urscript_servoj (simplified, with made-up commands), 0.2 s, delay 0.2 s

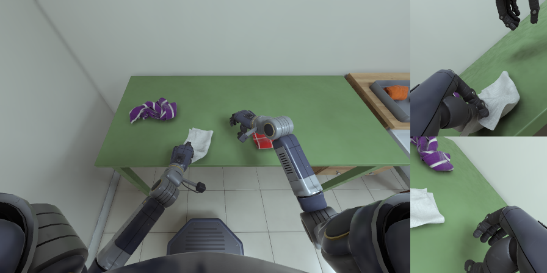R joints 55 26 -68 99 33 -59 -10, 531 -141 917, 19 10 -98, 86 46 21, 37, tips 15 20 124, 21 73 126, 4 73 126, -12 74 122, -28 75 109. L joints -38 -21 5 110 -37 -31 43, 418 62 874, 46 -10 -88, -86 20 -47, 0, tips 9 -58 120, 20 -43 123, 4 -68 125, -13 -53 122, -27 -55 109. Torso joints 641. Base. Head 0 56. Camera 103 0 1490, 56 0 -83, 0 -100 0
right: servoj([0.9663, 0.4624, -1.1940, 1.7243, 0.5823, -1.0253, -0.1719])
right: rq_move(156)
right: set_thumb([0.015, 0.020, 0.124])
right: set_index([0.021, 0.073, 0.126])
right: set_middle([0.004, 0.073, 0.126])
right: set_ring([-0.012, 0.074, 0.122])
right: set_little([-0.028, 0.075, 0.109])
left: servoj([-0.6622, -0.3729, 0.0810, 1.9263, -0.6384, -0.5472, 0.7504])
left: rq_move(255)
left: set_thumb([0.009, -0.058, 0.120])
left: set_index([0.020, -0.043, 0.123])
left: set_middle([0.004, -0.068, 0.125])
left: set_ring([-0.013, -0.053, 0.122])
left: set_little([-0.027, -0.055, 0.109])
set_torso([0.641])
set_base([0.000, 0.000, 0.0000])
set_head([-0.0009, 0.9780])

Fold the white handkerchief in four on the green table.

right: servoj([0.9665, 0.4624, -1.1940, 1.7251, 0.5819, -1.0259, -0.1716])
right: set_little([-0.028, 0.076, 0.109])
left: servoj([-0.7204, 0.0276, 0.2917, 1.8818, -0.1708, -1.0893, 0.2101])
left: set_thumb([0.019, -0.079, 0.107])
left: set_index([0.019, -0.031, 0.116])
left: set_middle([0.004, -0.060, 0.122])
left: set_ring([-0.013, -0.053, 0.121])
